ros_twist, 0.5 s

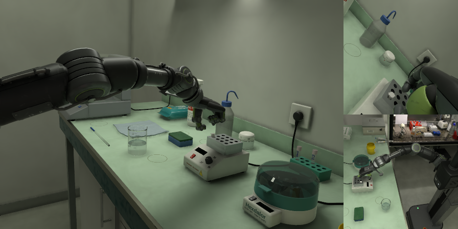R 723 -114 139, 18 -5 -98, 98 6 18, 17, tips 18 28 97, 20 72 98, 7 50 71, -12 46 63, -26 44 58. Camera 148 -805 414, 51 82 -26, 86 -52 5

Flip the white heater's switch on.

twist: {linear: {x: -0.165, y: 0.004, z: -0.010}, angular: {x: 0.09, y: -0.15, z: -0.08}}
gripper: {position: 0.017}
thumb: {thumb_x: 0.000, thumb_y: 0.000, thumb_z: 0.000}
index: {index_x: 0.000, index_y: 0.000, index_z: 0.000}
middle: {middle_x: 0.000, middle_y: 0.000, middle_z: 0.000}
ring: {ring_x: 0.000, ring_y: 0.000, ring_z: 0.000}
little: {little_x: 0.000, little_y: 0.000, little_z: 0.000}
